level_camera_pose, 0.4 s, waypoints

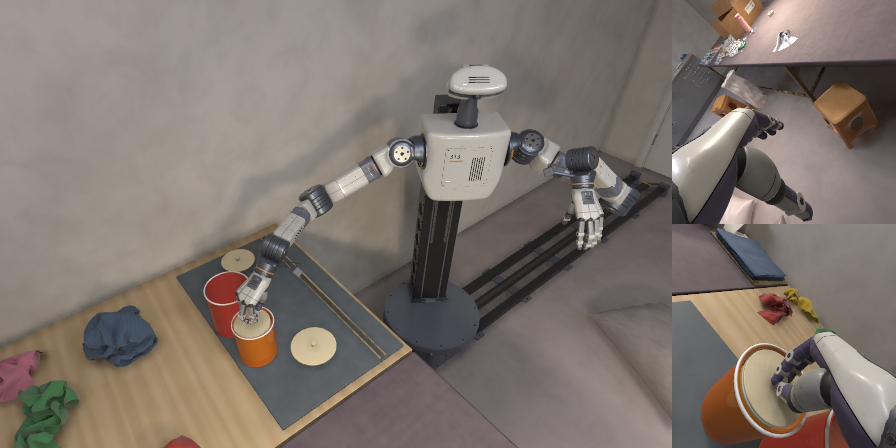R -268 1089 927, -14 98 -13, -52 -18 -83, 0, tips 15 44 122, 23 48 123, 3 64 128, -10 43 56, -22 42 51. L 698 911 1089, 0 100 0, -4 0 100, 96, tips 15 12 123, 21 -106 124, 4 -106 125, -13 -107 122, -28 -104 102. Base. Camera 1253, -1 62 78, 100 2 0
R433772482486598487448482417000t500500500i500500500m500500500r500500500l500500500 L674728522500600500496500600096t500500500i500500500m500500500r500500500l500500500 B500500500

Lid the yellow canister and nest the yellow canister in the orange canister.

R433775482486598488447482417000t505521490i498495498m502478489 L675728522500600500496500600096
